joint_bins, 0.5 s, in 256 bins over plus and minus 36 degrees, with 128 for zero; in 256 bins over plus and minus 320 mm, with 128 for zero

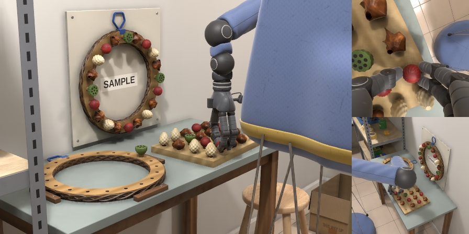R joints 96 50 -121 130 -67 -13 13, 520 -261 53, -2 1 -100, -89 45 3, 26, tips 0 -24 176, 15 24 178, -15 24 178. Torso joints 739. Base. Camera -429 1027 546, 65 -72 -25, -75 -67 0

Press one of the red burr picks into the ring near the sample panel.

132 129 130 131 125 132 130 17 128 131 127 128 125 127 128 125 127 128 128 128 128
